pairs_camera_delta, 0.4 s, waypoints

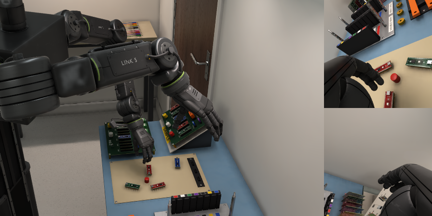R 80 49 893, -3 84 53, 97 16 -19, 81, tips 13 -10 103, 18 89 104, 3 90 105, -11 90 102, -24 88 86. L -79 188 1463, -3 85 53, -65 -42 63, 40, tips 12 -13 104, 20 -65 105, 5 -65 105, -8 -34 55, -18 -33 50. Base. Camera 1020, 3 -84 -54

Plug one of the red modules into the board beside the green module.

R: position x=+0 y=+0 z=+0 rotation rx=+0.1 ry=+0.0 rz=+0.0 | L: position x=+61 y=+61 z=-57 rotation rx=-0.4 ry=+13.0 rz=+7.9 thumb thumb_x=+0 thumb_y=+0 thumb_z=+0 index index_x=+0 index_y=+0 index_z=+0 middle middle_x=+0 middle_y=+0 middle_z=+0 ring ring_x=+0 ring_y=+0 ring_z=+0 little little_x=+1 little_y=+1 little_z=+1 | base forward=+0 left=+0 turn_left=+0.0
